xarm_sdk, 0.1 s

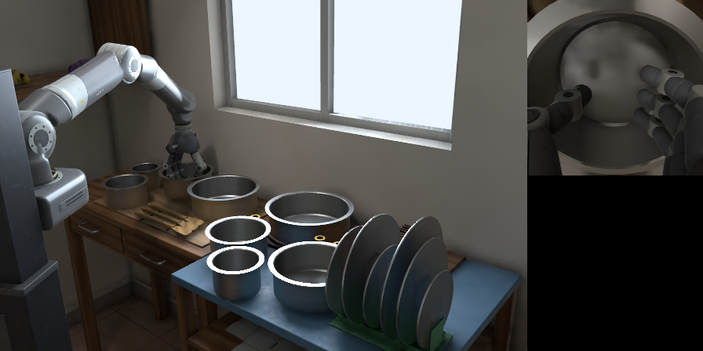R 773 -98 62, 0 1 -100, 27 96 1, 56, tips 0 -41 176, 30 37 178, 0 38 178, -30 37 178. Base. Camera -953 -818 721, 91 23 -34, 23 -97 -4
arm.set_servo_cartesian([773.5, -97.7, 62.3, 179.6, 0.0, 164.1])
arm.set_gripper_position(310)
arm.move_thumb(0.0, -41.1, 176.1)
arm.move_index(30.3, 36.9, 178.1)
arm.move_middle(0.0, 37.8, 178.0)
arm.move_ring(-30.3, 36.8, 178.3)
base.move(0.0, 0.0, 0.0)

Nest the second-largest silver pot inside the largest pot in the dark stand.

arm.set_servo_cartesian([772.1, -99.1, 106.8, 179.6, 0.1, 164.1])
arm.set_gripper_position(287)
arm.move_thumb(0.0, -38.6, 176.0)
arm.move_index(30.3, 36.5, 178.0)
arm.move_middle(0.0, 37.1, 178.1)
arm.move_ring(-30.3, 36.6, 178.2)
base.move(0.1, 0.0, 0.0)
